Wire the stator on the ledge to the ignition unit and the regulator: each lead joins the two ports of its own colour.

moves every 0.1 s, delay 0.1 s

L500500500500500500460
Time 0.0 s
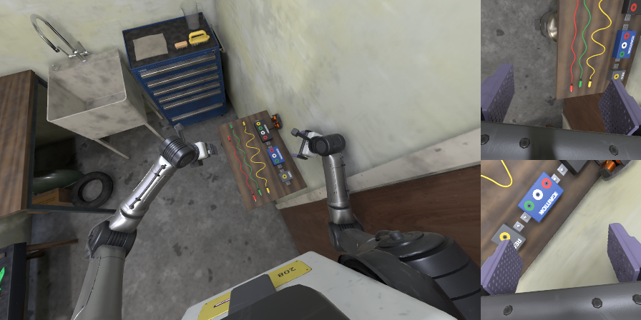C570 R567672330474588541530467590094e594658235 L464651309518593533594474522094e407632233

R500501496 L501504495498500498460
R499504489 L503510486495499495460
R498508476 L505517475491498492500
R497512463 L507524466488498489460
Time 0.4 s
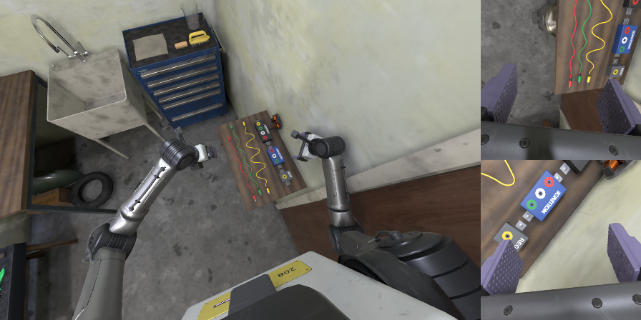C570 R567673327474587541530467590094e594658233 L465654305522593529592470524084e407633231

R497515453 L508527461487498487460
R497517449 L508528459486498487460
R496517449e499489443 L508527460486498487465e501515467
R496517450 L508527460485497487500e502515466
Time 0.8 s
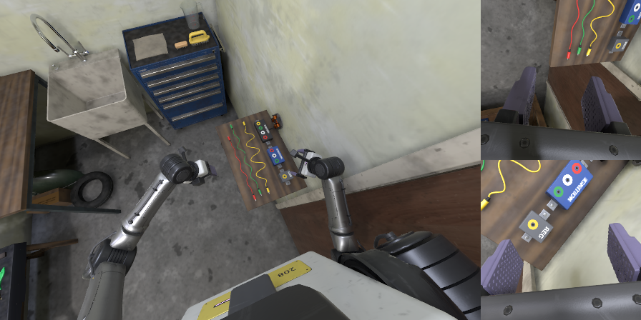C570 R566680305474587541530467590094e593655208 L469666288541591510584459535043e406641216

R497517449 L509527460485497487500
R496517449 L508526461486498487500
R496517449 L508526461486498486500
R496517449 L508526460486497486500
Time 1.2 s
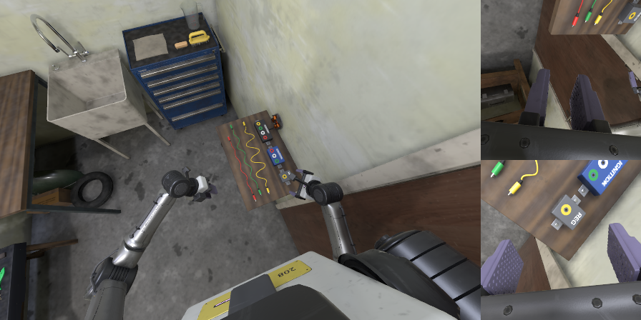C570 R564687284474587541530467590094e590647184 L472677271558581493574452547026e407645202

R497517449e494469452 L507523465488498488500
R496517449e495466455 L505518473490498491500
R497517451e494466460 L504510484484489497500
R496516452e493467465 L502505493472474504500
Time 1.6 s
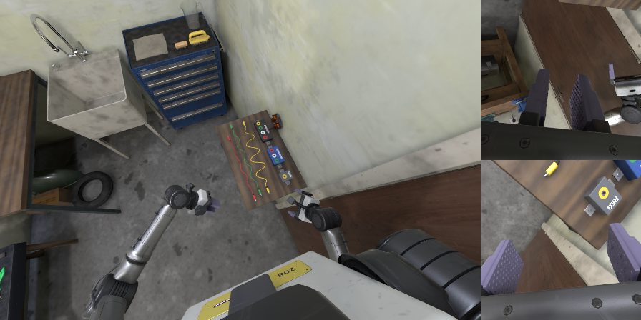C570 R563694263474587541530467590094e587633166 L475685259569571484563453562026e408647193

R497513461 L500501499464464508500
R498509472 L500500501462460509500e512508494
R499505485 L500500501462460510500
L501500500461460510500
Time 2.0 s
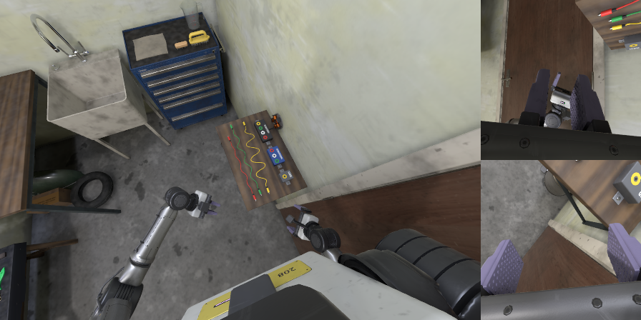C570 R562698250474587541530467590094e586624157 L475685259569571484519503598026e413650190

L500499501461460510500
L500500500461459510500
L500500500461459510500
L500500500461460509500e517507495
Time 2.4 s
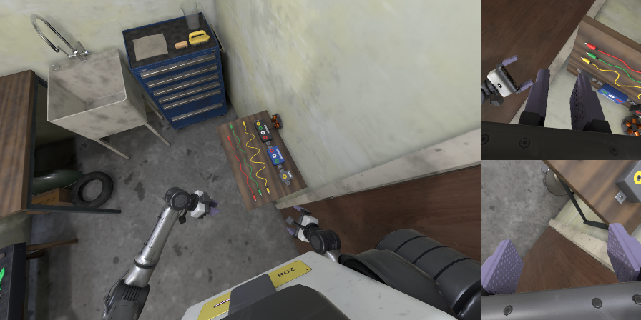C570 R562698250474587541530467590094e586624157 L475685259569571484468549582026e416652189

L500500500460460509500
L501500500461460509500
L500501500461460510500
L500500500461460510500
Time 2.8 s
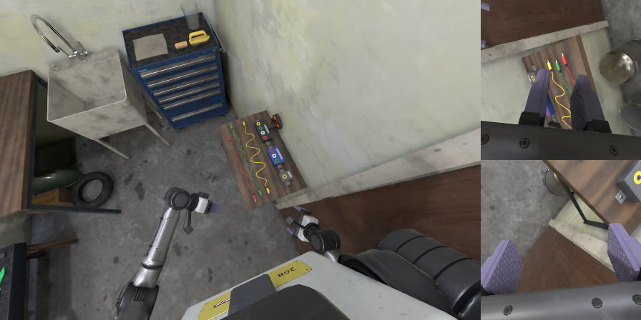C570 R562698250474587541530467590094e586624157 L475685259569571484431571515026e423655187

L500500500461459510500
L501500500461460509500
L500500500461459509500e512504498
L500500500461460509500
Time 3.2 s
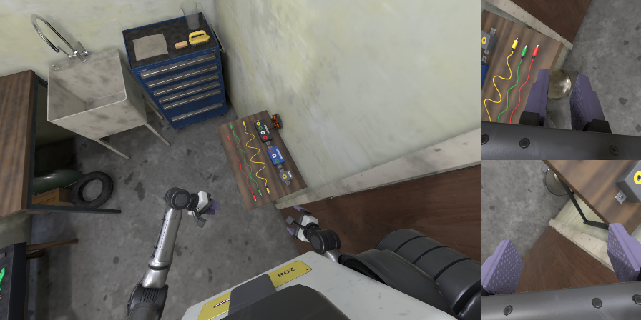C570 R562698250474587541530467590094e586624157 L475685259569570484441542431026e431658186

L499500500465464509500e501501500
L501500500471470507500e496499501
L499500500481480505500
L500500500491491502500
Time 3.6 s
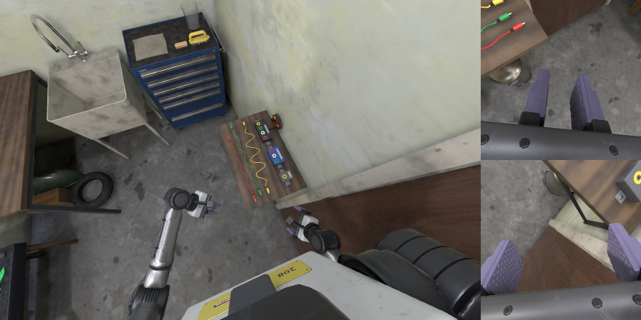C570 R562698250474587541530467590094e586624157 L475685259569571484473504404026e431658186

L501500500
hold
hold
B501500497
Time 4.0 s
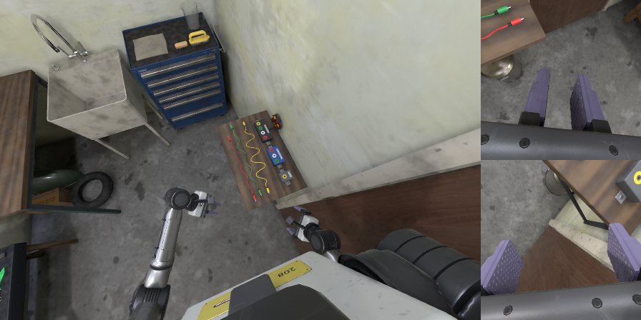C570 R562698250474587541530467590094e586624157 L475685259569571484477500403026e432658186

B502500490
B505500480
B507500469
B510500460
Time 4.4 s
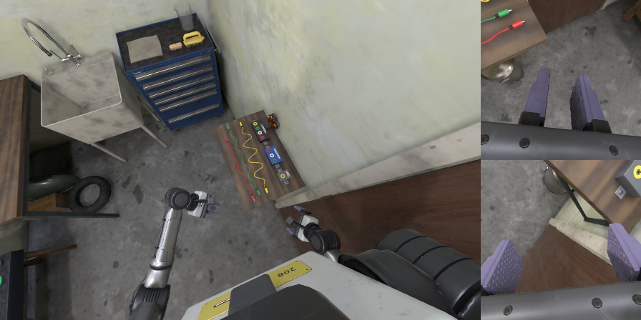C570 R563698250475587542533467589094e584625156 L476685262568571481474500404026e430658190

B512501450
B515502442
B516502435
B518502429
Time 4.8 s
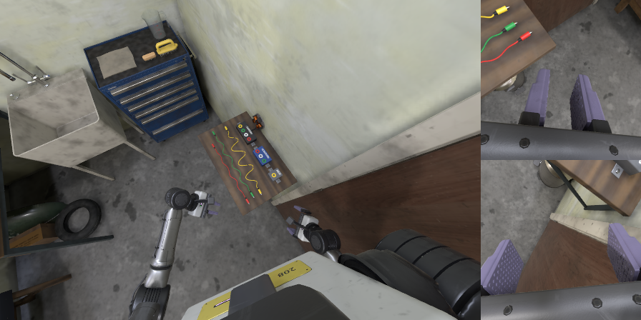C570 R563699248476587542535467588094e582625154 L477686262568571480472500404026e430659191

B519504424
B520506421
B521507418
B521508416
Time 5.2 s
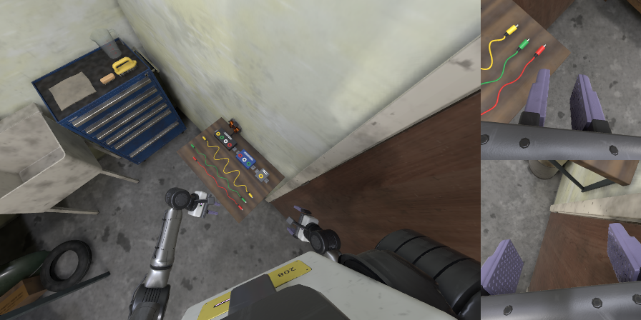C570 R561697250477587542536467587094e578623156 L475684265568571479470500405026e426657195

B520510416
B519510418
B517511421
B515511425
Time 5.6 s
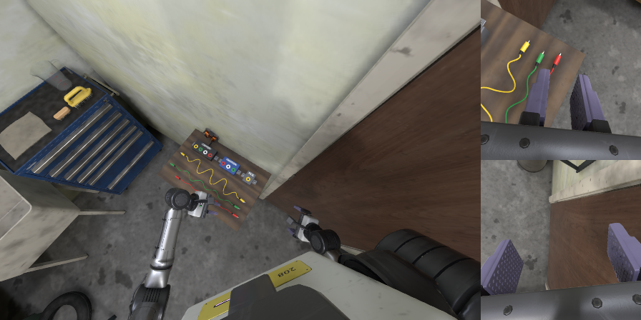C571 R566693246476587542535467588094e584620151 L479680259568571480471500404026e432654189

B514511431
B512511438
B510510444
B508508453
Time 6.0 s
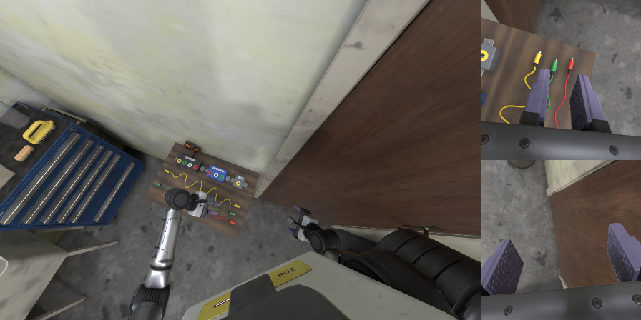C570 R560698249475587542534467588094e580624156 L473685262568571480473500404026e427658191

B505507463
B503505473
B503503482
hold
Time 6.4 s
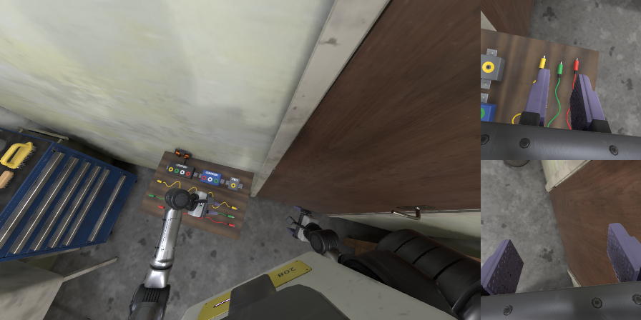C570 R560696250474587541531467589094e582623157 L473684260569571482475500403026e428657188

hold
hold
hold
hold
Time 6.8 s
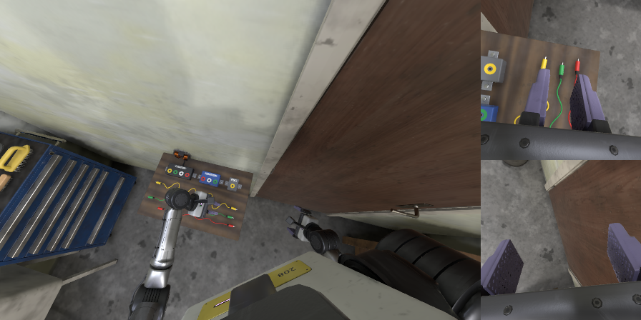C570 R560696250474587541530467589094e583623157 L472684260569571483476500403026e428657187

hold
hold
R500505500e500505500 L500505500e500505500
R500513500e500513500 L500513500e500513500
R500521500e500520500 L500521500e500520500
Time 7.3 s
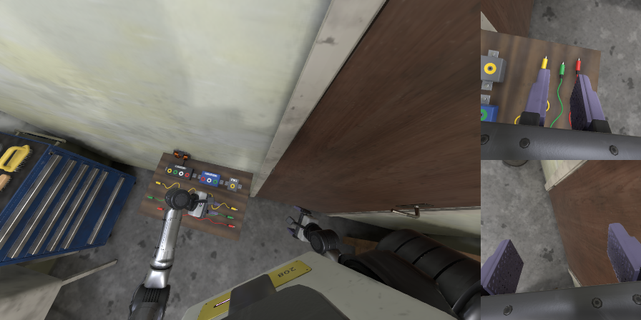C570 R559699250474588541530467589094e583625157 L472686260569571483476500403026e428659187

R500525500e500523501 L500525500e500522500
R500526500e500524501 L500526500e501522500
R500524500e500523501 L500524500e501522500
R500521500e500521500 L500521500e500521500
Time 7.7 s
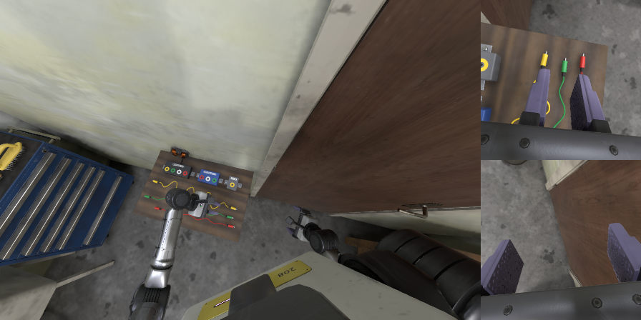C570 R562701249474587541531467589094e585626157 L475688259569571483476500403026e431659186

R500519500e500520500 L500519500e499521500
R500514500e500519498 L500514500e499521500
L500507500
hold
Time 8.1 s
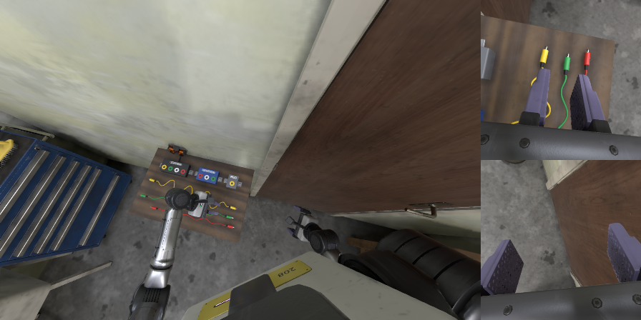C570 R559697250474587541531467589094e582623156 L472684259569571483476500403026e428657187

R500500500
hold
hold
L505507493499500497500
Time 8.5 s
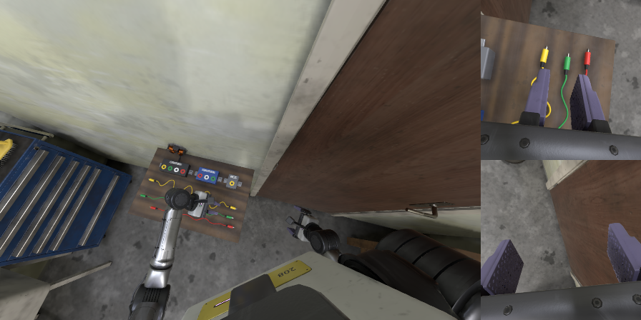C570 R559696250474587541531467589094e582622157 L472683260569571483476500403026e428656187

L511514484499499494500
L518523474498499490500
L522529469497499488500
L524532468497499487500
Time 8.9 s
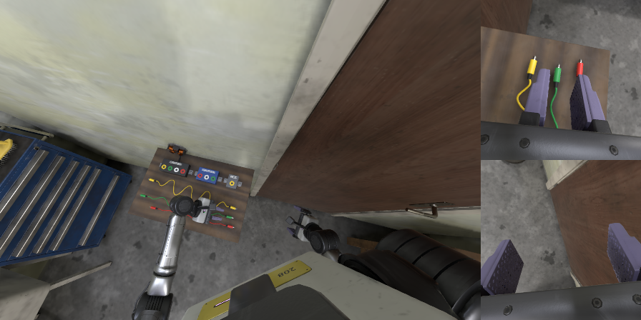C570 R559696250474588541531467589094e582622157 L479691250577561482477500403026e432657178

L522531470497498488500
L516531478498499492500
L509530487499499496500
L504525494
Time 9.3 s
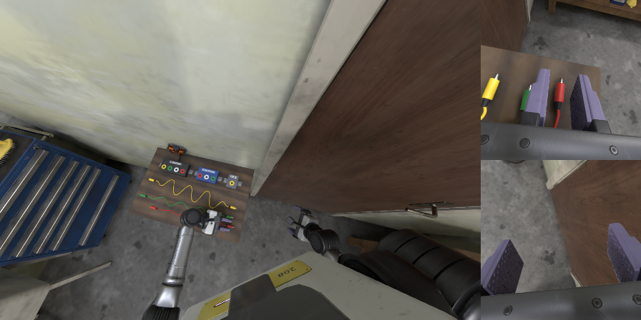C570 R559696249474588541531467589094e582622157 L486703241584550481478500402026e437657172

L501519497500500500500
L500512499
L500507501
hold
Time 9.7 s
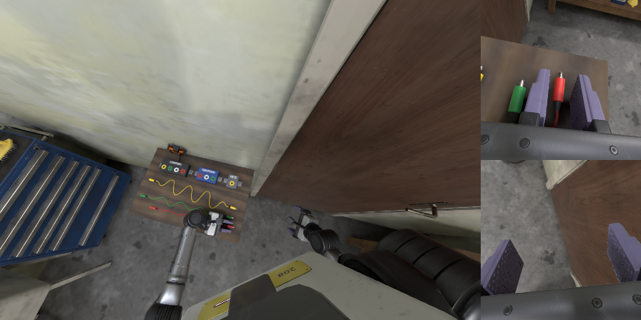C570 R559696250474587541531467589094e582622157 L486710240585549481479500402026e439657173

hold
hold
L500503500500500501474
hold
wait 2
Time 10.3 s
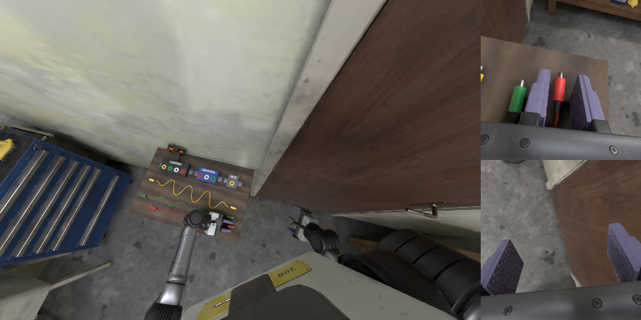C570 R559696250474587541531467589094e582622157 L486710240585550481479500402021e439657173

hold
hold
hold
hold
L500500499501501501500
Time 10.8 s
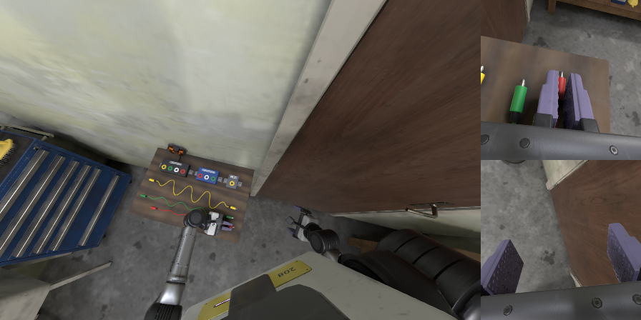C570 R559696250474587541531467589094e582622157 L486710240585550481478500402010e438657173

L500495499503502502500
L500486499506505504500
L499476500508507506500
L497473502510509507500
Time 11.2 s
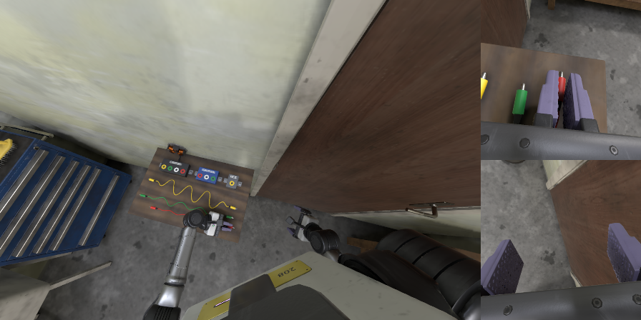C570 R559696250474587541531467589094e582622157 L486704240581556480472506404010e436656171

L494476505512510507500
L491483511513511507500
L486491517513512508500
L483496520513512509500
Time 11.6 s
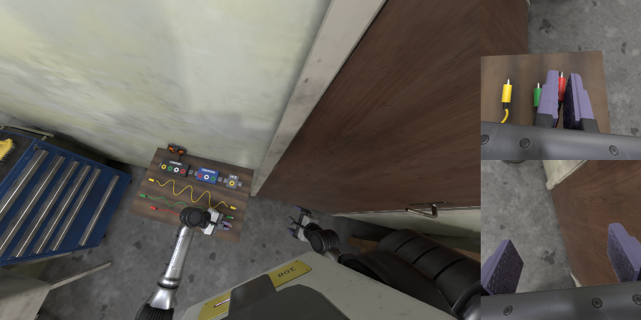C570 R559696250474587541531467589094e582622157 L482697244571568480456519412010e430656175

L482498521514511509500
L482498521514511508500
L482498521514512508500
L482497522514512509500
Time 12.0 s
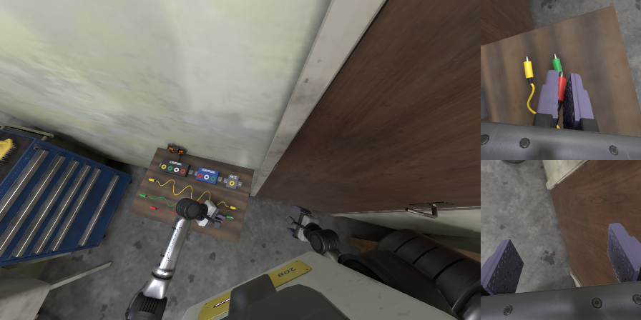C570 R559696250474587541531467589094e582622157 L475696253559579484440529426010e424655182

L482497522514512509500
L483497522513511509500
L482498522513511509500
L482497522514512509500
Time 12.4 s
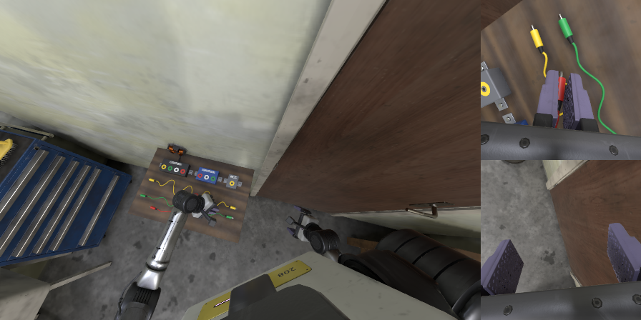C570 R559696250474587541531467589094e582622157 L468695262545589491425533443010e419653189

L482497522514512509500
L482497522514511508500
L482497522514511508500
L482496522514512509500
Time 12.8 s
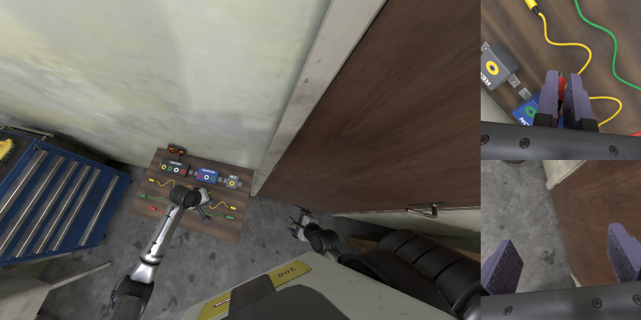C570 R559696250474587541531467589094e582622157 L460693271534594504413533464010e413650194

L483496522514512509500
L483496523514512509500
L483496523514511509500
L483496523514511508500
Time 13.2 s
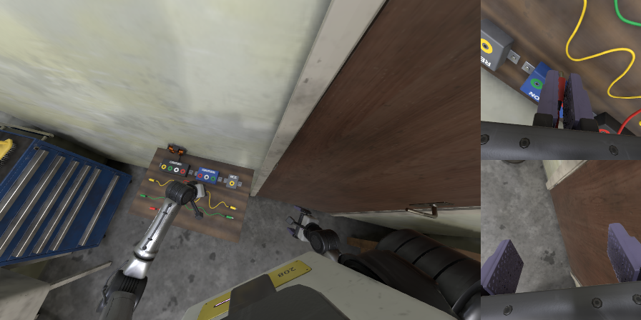C570 R559696250474587541531467589094e582622157 L453692281523596518404526486010e409647198

L483496523514512508500
L483496522514512509500
L484496523514511509500
L487501523513511508500
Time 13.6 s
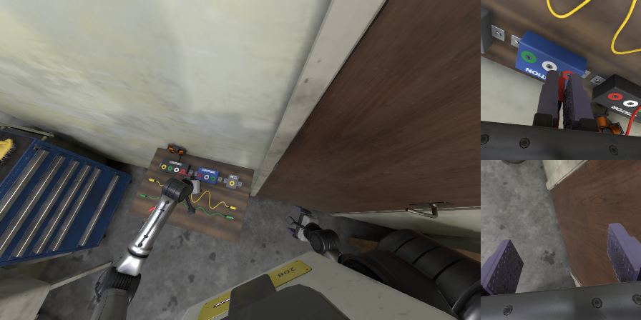C570 R559696250474587541531467589094e582622157 L447690289517593532401516505010e405645200

L493508523513511508500
L499513520512510507500
L502516516509508506500
L502515511506505504500
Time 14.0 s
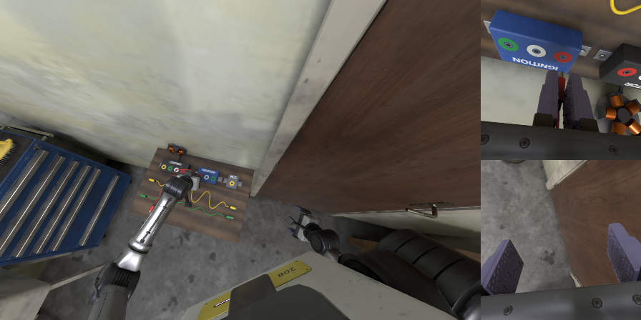C570 R559696250474587541531467589094e582622157 L444695299512588546403502522010e405644203

L501511506
L500506501
L500503499
hold
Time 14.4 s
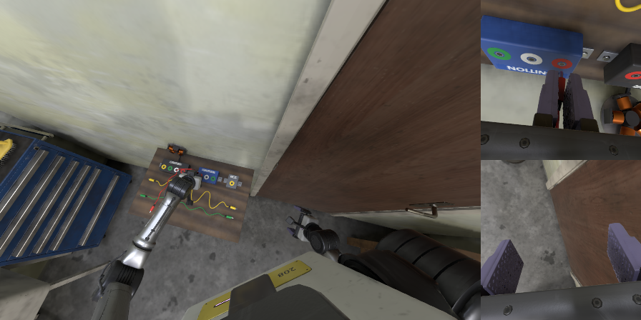C570 R559696250474587541531467589094e582622157 L445698301512587548403500524010e407645204

hold
hold
L500503500
L500506500
L500507499
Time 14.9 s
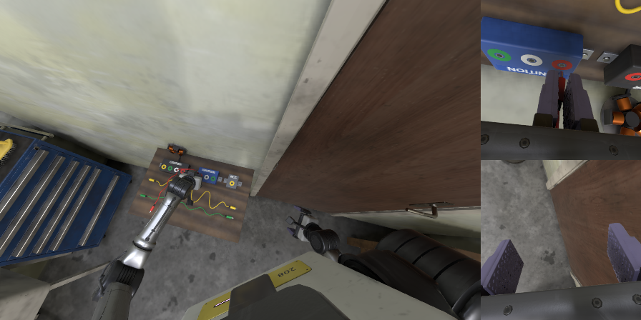C570 R559696250474587541531467589094e582622157 L445699301512587548403500524010e407645204

L500506499
L500506499
L500507498
L500509497
